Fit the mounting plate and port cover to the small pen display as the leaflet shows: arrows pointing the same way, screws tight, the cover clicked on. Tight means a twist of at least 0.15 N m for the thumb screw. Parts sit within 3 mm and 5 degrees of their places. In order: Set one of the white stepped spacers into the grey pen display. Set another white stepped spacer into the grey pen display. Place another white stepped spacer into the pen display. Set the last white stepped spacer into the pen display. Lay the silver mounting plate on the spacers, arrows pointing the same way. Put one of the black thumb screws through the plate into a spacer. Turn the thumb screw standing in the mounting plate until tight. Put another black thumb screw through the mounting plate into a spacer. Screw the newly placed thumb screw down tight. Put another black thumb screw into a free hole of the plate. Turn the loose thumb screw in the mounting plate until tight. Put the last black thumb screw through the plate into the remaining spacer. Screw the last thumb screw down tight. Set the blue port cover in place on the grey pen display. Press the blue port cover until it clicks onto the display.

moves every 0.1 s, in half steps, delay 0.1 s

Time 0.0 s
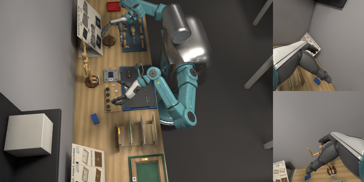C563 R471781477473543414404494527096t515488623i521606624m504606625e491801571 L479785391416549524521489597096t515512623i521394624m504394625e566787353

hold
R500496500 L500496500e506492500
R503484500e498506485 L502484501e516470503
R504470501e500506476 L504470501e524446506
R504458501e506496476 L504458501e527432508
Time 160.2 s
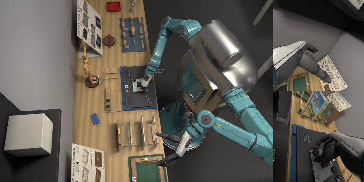C563 R525886448500600501440501420009t500530624i531562625m506545569e564816532 L528747307413549505500489599096t515512623i521394624m504394625e635728301

Rt510514498i492486496
Rt512509499
Rt512508499i495491497
Ri495491496
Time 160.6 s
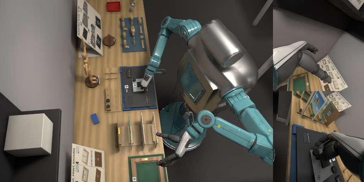C563 R525886448500600501440501420002t503534624i528558625m506545569e564816532 L528747307413549505500489599096t515512623i521394624m504394625e635728301

Rt512509498i494491496
Rt513510496i494490495
Rt513511496i494489495
Rt512513495i494488495
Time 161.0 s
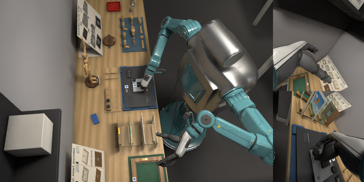C563 R525886448500600501440501420007t507531624i524561625m506545569e564816532 L528747307413549505500489599096t515512623i521394624m504394625e635728301

Rt511514495
Rt510515495i497487495
Rt504500500i497501500
Rt502498500i498503500
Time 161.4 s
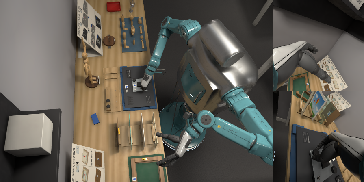C563 R525886448500600501440501420010t516529624i516563625m506545569e564816532 L527747307413549505500489599096t515512623i521394624m504394625e635728301

Rt501496500i499505500
Rt498497500i501504500
Rt492499500i508501500
Rt486503500i513497500
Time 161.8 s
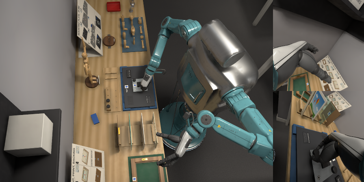C563 R525886448500600501440501420016t515525624i516568625m506545569e564816532 L528747307413549505500489599096t515512623i521394624m504394625e635728301

Rt485507500i514493500
Rt491508499i509492499
Rt500511499i500490498
Rt508513499i494487497
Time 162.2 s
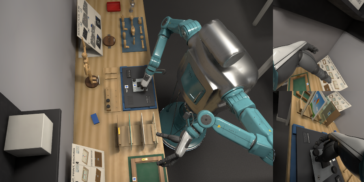C563 R525886448500600501440501420006t500532624i531561625m506545569e564816532 L528747307413549505500489599096t515512623i521394624m504394625e635728301

R500502500t511513498i493487496
Rt512508499i495491497
Ri494491497
Rt513508498i494491496
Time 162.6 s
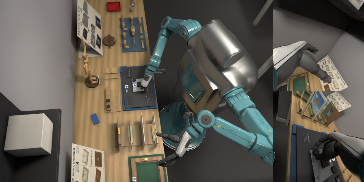C563 R525886448500600501440501420002t503534624i528557625m506545569e564816532 L528747307413549505500489599096t515512623i521394624m504394625e635728301

Rt513510497i494491495
Rt513511496i494490495
Rt513512496i494490496
Rt512513496i494488496
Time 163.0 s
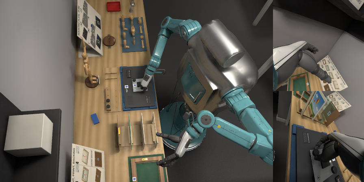C563 R525886448500600501440501420007t508530624i523561625m506545569e564816532 L528747307413549505500489599096t515512623i521394624m504394625e635728301

Rt511515496
hold
Rt504499500i498502500
Rt503496499i499505500
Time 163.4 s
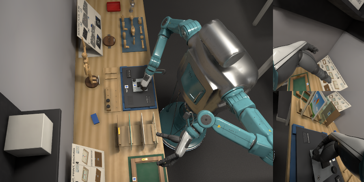C563 R525886448500600501440501420010t515529625i516563625m506545569e564816532 L528747307413549505500489599096t515512623i521394624m504394625e635728301

Rt500496499
Rt495497500i505503500
Rt488501500i511499500
Rt484506500i514494500
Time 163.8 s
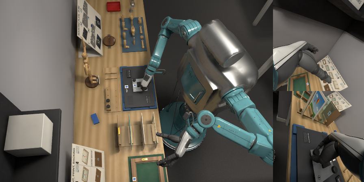C563 R525886448501600501440501420017t514524624i518568625m506545569e564816532 L528747307413549505500489599096t515512623i521394624m504394625e635728301

Rt487509500i511492500
Rt496510500i504491499
Rt506512499i497489497
Rt511514498i493486496
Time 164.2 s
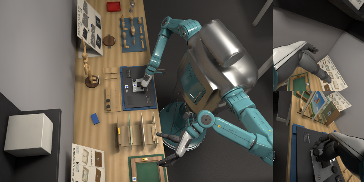C563 R525886448500600501440501420003t500534624i530559625m506545569e564816532 L528747307413549505500489599096t515512623i521394624m504394625e635728301

Rt513508499i494490497
Ri494491497
Rt512508498i494491496
Rt512510497i494491495
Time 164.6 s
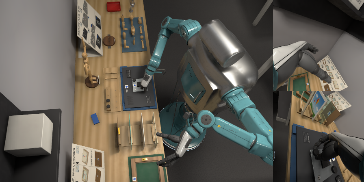C563 R525886448500600501440501420003t504533625i527558625m506545569e564816532 L528747307413549505500489599096t515512623i521394624m504394625e635728301

Rt512511496i493490495
Rt513512496
Rt512513496i494489496
Rt511514495
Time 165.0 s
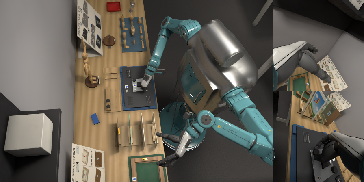C563 R525886448500600501440501420008t509530624i521562625m506545569e564816532 L528747307413549505500489599096t515512623i521394624m504394625e635728301

Rt510515495
Rt504500500i497501500
Rt503497500i498504500
Rt502496500i498505500
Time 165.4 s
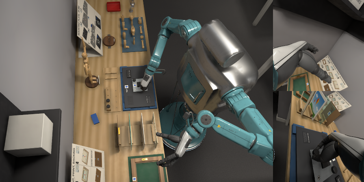C563 R525886448500600501440501420012t515528625i516564625m506545569e564816532 L528747307413549505500489599096t515512623i521394624m504394625e635728301

Rt498497499i502503499
Rt490500500i508500500
Rt485504500i514496500
Rt485507500i514493500
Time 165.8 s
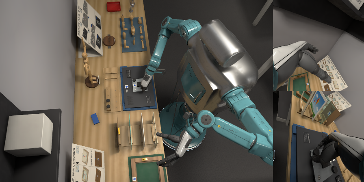C563 R525886448500600501440501420016t510525624i521567625m506545569e564816532 L528747307413549505500489599096t515512623i521394624m504394625e635728301

Rt492509499i507492499
Rt502511499i499490498
Rt509514499i493487497
Rt511513498i493487496
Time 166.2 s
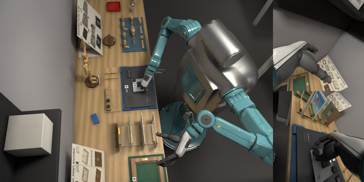C563 R525886448500600501440501420001t501535624i529557624m506545569e564816532 L528747307413549505500489599096t515512623i521394624m504394625e635728301

Rt512508499i494491497
hold
Rt513509498i494491496
Rt513510497i494491495
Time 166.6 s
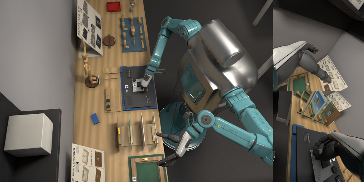C563 R525886448500600501440501420004t504533625i527558625m506545569e564816532 L528747307413549505500489599096t515512623i521394624m504394625e635728301

Rt513511496i493490495
Rt512512496i494489495
Rt511514495i495488495
Rt510515495
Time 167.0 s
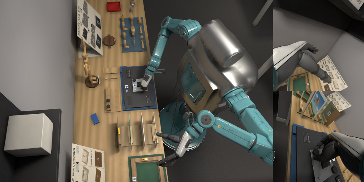C563 R525886448500600501440501420009t512529625i519562625m506545569e564816532 L528747307413549505500489599096t515512623i521394624m504394625e635728301

Ri500486496
Rt502498499i499502500
Rt501495500i499505500
Rt499495500i500505500
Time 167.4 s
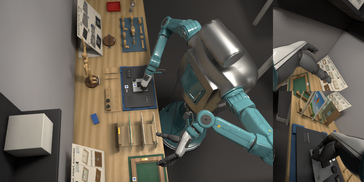C563 R525886448500600501440501420012t517528624i515565625m506545569e564816532 L528747307413549505500489599096t515512623i521394624m504394625e635728301

Rt493498500i506502500
Rt486502500i512498500
Rt484507500i515494500
Rt489508500i510492500
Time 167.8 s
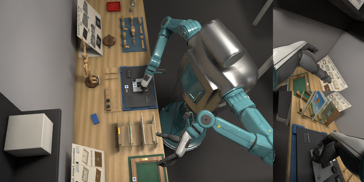C563 R525886448500600501440501420015t507526624i524567625m506545569e564816532 L528747307413549505500489599096t515512623i521394624m504394625e635728301

Rt498510500i502491499
Rt507513499i495487497
Rt511514498i492486496
Rt512508499i494490497
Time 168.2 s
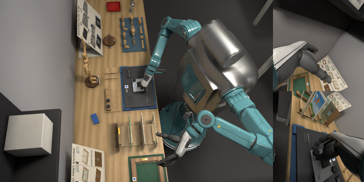C563 R525886448500600501440501420001t502535624i529557625m506545569e564816532 L528747307413549505500489599096t515512623i521394624m504394625e635728301

Ri494491496
Rt512508498
Rt513510497i494491495
Rt513511496i494490495
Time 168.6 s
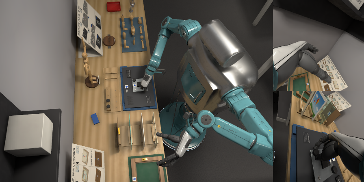C563 R525886448500600501440501420004t505532625i526559625m506545569e564816532 L528747307413549505500489599096t515512623i521394624m504394625e635728301

Rt513512496i494489495
Rt512514495i494488495
hold
Rt509515495i498487496
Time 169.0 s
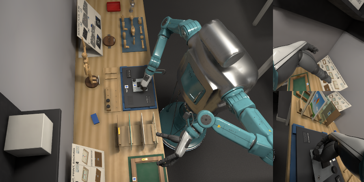C563 R525886448500600501440501420010t513529625i518563625m506545569e564816532 L527747307413549505500489599096t515512623i521394624m504394625e635728301

Rt503499499i498501500
Rt502496499i499504500
Rt500496500i499505500
Rt495497500i503503500
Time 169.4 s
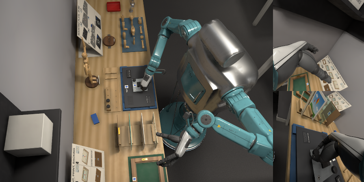C563 R525886448500600501440501420014t517527624i515566625m506545569e564816532 L528747307413549505500489599096t515512623i521394624m504394625e635728301

Rt489501500i510500500
Rt484505500i514495500
Rt486507500i513493500
Rt494509500i505492499
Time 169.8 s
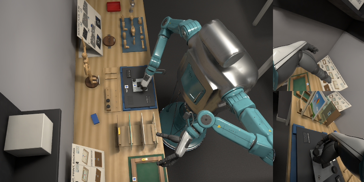C563 R525886448500600501440501420012t504527624i527565625m506545569e564816532 L528747307413549505500489599096t515512623i521394624m504394625e635728301

Rt504512500i497489498
Rt511514498i493486496
Rt513509499i494490497
hold
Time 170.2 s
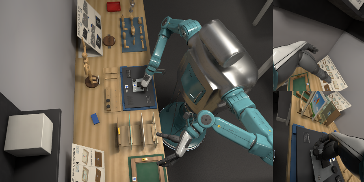C563 R525886448500600501440501420001t502535624i528557625m506545569e564816532 L528747307413549505500489599096t515512623i521394624m504394625e635728301

Rt512508498i495491496
Rt512509498i494491496
Rt513510497i494490496
Rt513511496i493490495
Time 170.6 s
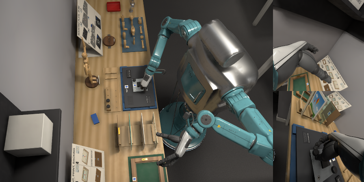C563 R525886448500600501440501420005t505532625i525560625m506545569e564816532 L528747307413549505500489599096t515512623i521394624m504394625e635728301

Rt513513495i494489495
Rt512514495i495488495
hold
Rt504500500i498501500
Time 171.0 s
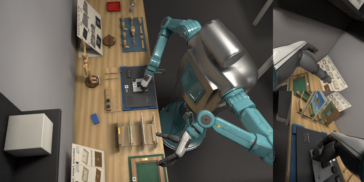C563 R525886448500600501440501420010t514529624i517563625m506545569e564816532 L527747307413549505500489599096t515512623i521394624m504394625e635728301

Rt502497500i499503501
Rt501496500i499505500
Rt498497500i501503500
Rt492499500i507501500
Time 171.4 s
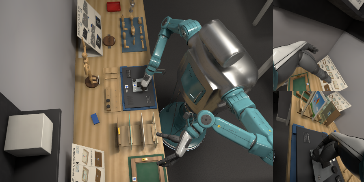C563 R525886448500600501440501420015t517526624i515567625m506545569e564816532 L528747307413549505500489599096t515512623i521394624m504394625e635728301

Rt486503500i513497500
Rt485507500i514493500
Rt491508499i509492499
Rt500511499i500490498
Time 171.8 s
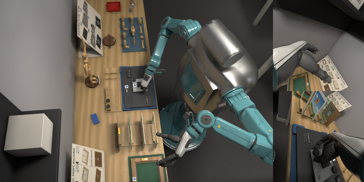C563 R525886448500600501440501420010t501529625i530563625m506545569e564816532 L528747307413549505500489599096t515512623i521394624m504394625e635728301

Rt508513499i494487497
Rt511514498i493487496
Rt512508499i495491497
Ri494491496
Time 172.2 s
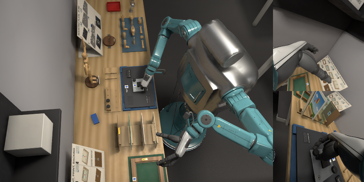C563 R525886448500600501440501420001t502535624i528557625m506545569e564816532 L528747307413549505500489599096t515512623i521394624m504394625e635728301

Rt513508498
Rt512510497i493491495
Rt513511496i494490495
Rt513512496i494489495
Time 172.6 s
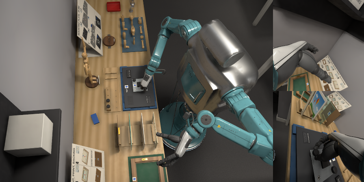C563 R525886448500600501440501420006t507531625i524560625m506545569e564816532 L528747307413549505500489599096t515512623i521394624m504394625e635728301

Rt512514496i495488496
hold
Rt509515495
Rt504499499i498502500
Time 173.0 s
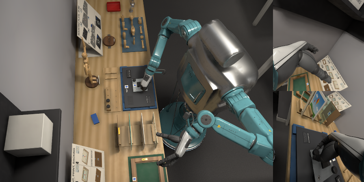C563 R525886448500600501440501420010t513529625i517563625m506545569e564816532 L528747307413549505500489599096t515512623i521394624m504394625e635728301

Rt503496500i498505500
Rt502496500
Rt495497500i504503500
Rt488501500i511499500
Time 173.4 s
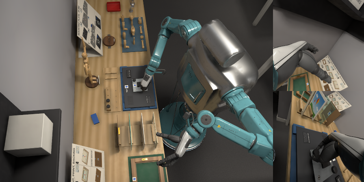C563 R525886448500600501440501420015t516526624i515567625m506545569e564816532 L528747307413549505500489599096t515512623i521394624m504394625e635728301

Rt484506500i515494500
Rt488508500i512492500
Rt497510500i504491499
Rt506512499i496488497
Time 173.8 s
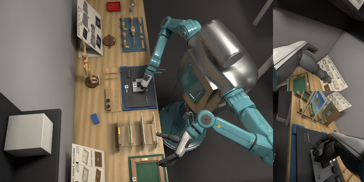C563 R525886448500600501440501420007t500531625i531562625m506545569e564816532 L528747307413549505500489599096t515512623i521394624m504394625e635728301

Rt510514498i492486496
Rt512509499i494490497
hold
Rt512508498i494491496
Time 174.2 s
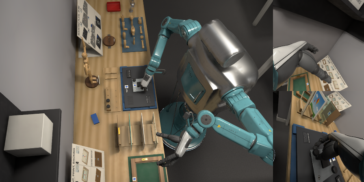C563 R525886448500600501440501420001t503535625i528557625m506545569e564816532 L528747307413549505500489599096t515512623i521394624m504394625e635728301

Rt512509497i493491495
Rt513510497i493491495
Rt514511496i494490495
Rt514513496i495489496
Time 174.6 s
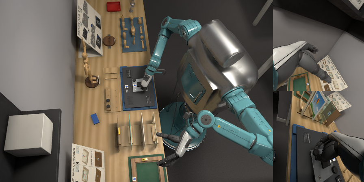C563 R525886448501600501440501420006t506531624i523561625m506545569e564816532 L528747307413549505500489599096t515512623i521394624m504394625e635728301

Rt513514496i495488496
hold
Rt507499500i497501500
Rt506496500i499504500
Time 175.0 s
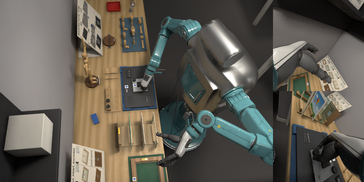C563 R525886448500600501440501420010t512529625i515563625m506545569e564816532 L528747307413549505500489599096t515512623i521394624m504394625e635728301

Rt505496500i500505500
Rt498497499i502503499
Rt490500500i508500500
Rt485504500i514496500
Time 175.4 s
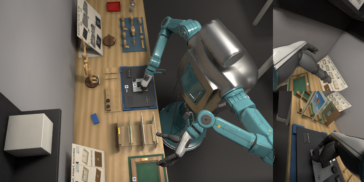C563 R525886448500600501440501420016t515525624i516567625m506545569e564816532 L528747307413549505500489599096t515512623i521394624m504394625e635728301

Rt485507500i514493500
Rt492509499i507492499
Rt502511499i499490498
Rt509514499i493487497
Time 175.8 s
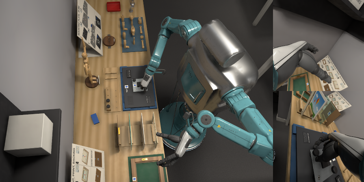C563 R525886448500600501440501420005t500532624i531560625m506545569e564816532 L528747307413549505500489599096t515512623i521394624m504394625e635728301

Rt511513498i493487496
Rt512508499i494491497
Rt512508498
Rt513508498i494491496
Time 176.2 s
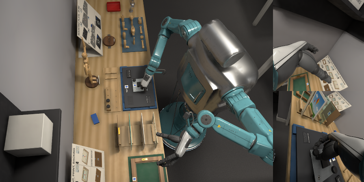C563 R525886448500600501440501420002t502535624i527558625m506545569e564816532 L528747307413549505500489599096t515512623i521394624m504394625e635728301

Rt514509497i494491495
Rt515510497i494491495
Rt515511496i494490495
R499500502t515512496i494489496
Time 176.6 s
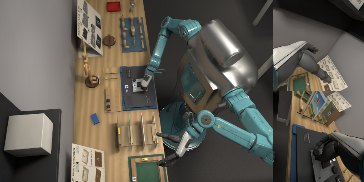C563 R525886448501600501440501420006t505532624i523561625m506545569e564816532 L528747307413549505500489599096t515512623i521394624m504394625e635728301

Rt514513496
hold
Rt508509498i500492498
Rt507500500i499500500
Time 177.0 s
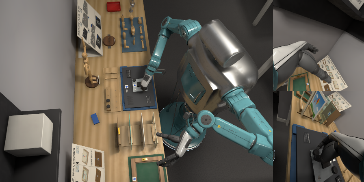C563 R525886448500600501440501420009t510529624i516563625m506545569e564816532 L528747307413549505500489599096t515512623i521394624m504394625e635728301

Rt507495500i499506500
hold
Rt502497500
Ri500501500
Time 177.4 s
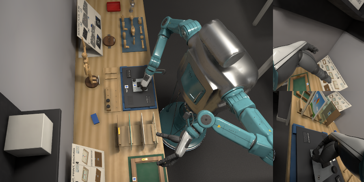C563 R525886448500600501440501420016t517525624i515568625m506545569e564816532 L528747307413549505500489599096t515512623i521394624m504394625e635728301

Rt498499500
Rt500501500
Rt499500500m500500502
hold
Rm500500502
Rt500504500i500497500m500499504
hold
Ri500497500
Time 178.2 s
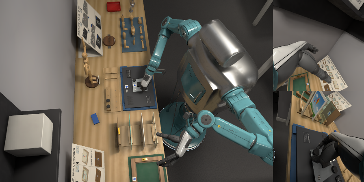C563 R525886448500600501440501420014t516526624i515567625m506544573e564816532 L528747307413549505500489599096t515512623i521394624m504394625e635728301

Rt500503500i500496500
Rt499498500
Rt499504499i500496499
Rt501516495i502485495m500500498
Rt502528490i504475489m500500497
R500500500501518498500t503530488i505472487m500500497
R501500498501548498500i505472487m500500497
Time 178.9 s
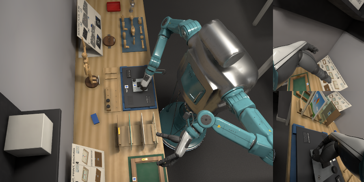C563 R525886448501600501439501421009t516530624i515563624m507544572e565817531 L528747307413549505500489599096t515512623i521394624m504394625e635728301

R501500498500572500500i505472488m500500497e581558459
R500498500499580502500t505530488m500500497
R500498500502576501500m500500497
R500500503502570501500t511529489m500500497
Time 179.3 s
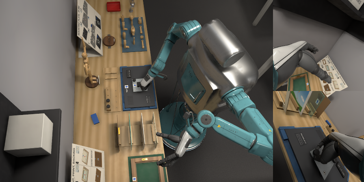C563 R525886448502600500409501459007t509531623i518562625m507544568e582829521 L528747307413549505500489599096t515512623i521394624m504394625e635728301

R500500503502564501500
R500498503503556500500t515529488i502474488m500500497
R500498503503548500500e529526443
R500500503502540501500t516529488m500501498
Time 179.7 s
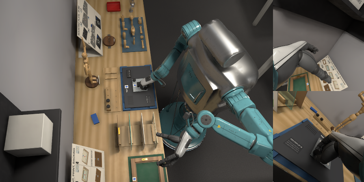C563 R525886448502600500400502501007t508531623i518562625m507544565e591836507 L528747307413549505500489599096t515512623i521394624m504394625e635728301

R502500504502530501500
hold
Rt517530488m500501499
hold
